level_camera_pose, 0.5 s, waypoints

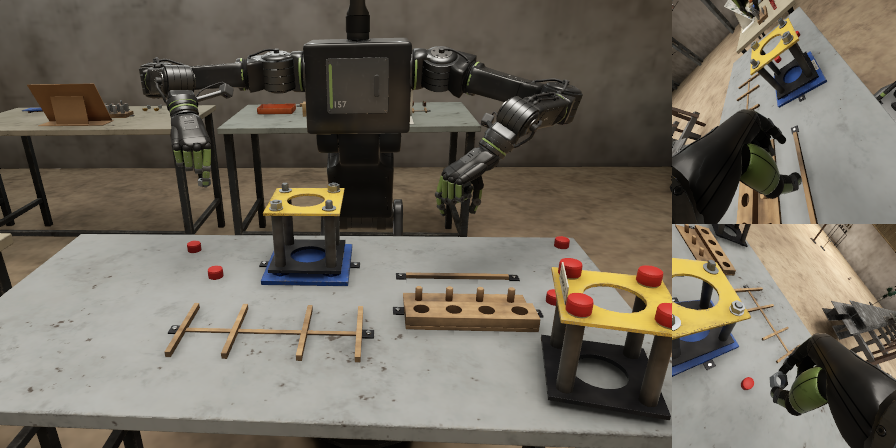R -295 340 1069, -1 100 -1, 40 -1 -92, 9, tips 15 29 124, 16 63 125, 7 44 63, -10 41 57, -22 41 51. L 251 413 1040, 0 100 1, 99 0 13, 31, tips 15 -15 124, 15 -78 125, 6 -43 74, -10 -41 66, -22 -39 59. Base. Camera 1359, -1 39 92, 100 3 0
R426585517499600499540499408009t500500500i500500500m500500500r500500500l500500500 L563603510500600501599500513031t500500500i500500500m500500500r500500500l500500500 B500500500

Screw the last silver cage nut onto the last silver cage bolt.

R427584517500600500539500408000t502516495i502486495r500501499 L580612490500600500576500565031i500499500r500499498l500500499
